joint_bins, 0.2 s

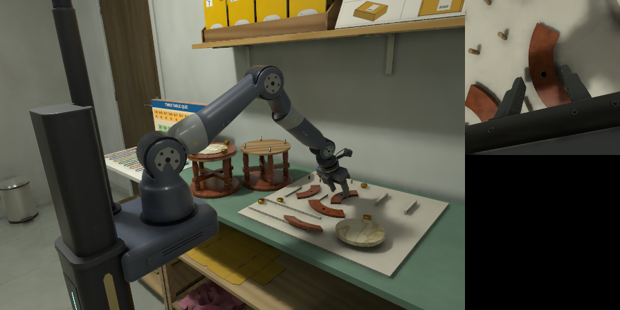R joints 17 70 62 9 21 -14, 702 -177 39, 46 -8 -89, -17 -99 0, 54. Torso joints 574. Base. Camera -372 -746 583, 65 70 -31, 72 -69 -7

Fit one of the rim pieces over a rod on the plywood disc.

128 134 123 131 126 123 126 128 128 128 128
